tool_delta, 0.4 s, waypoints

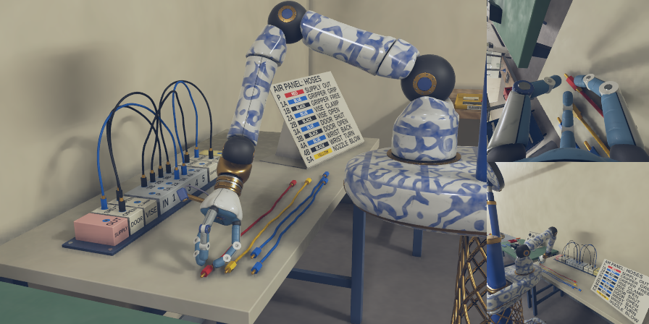R -87 498 1039, -26 70 -67, 27 72 64, 24, tips 0 -20 146, 17 10 147, -17 10 147. Base. Camera 530, -1 27 96, 100 3 0

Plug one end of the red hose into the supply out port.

R513505510500505504500t500500501i500500500m500500500
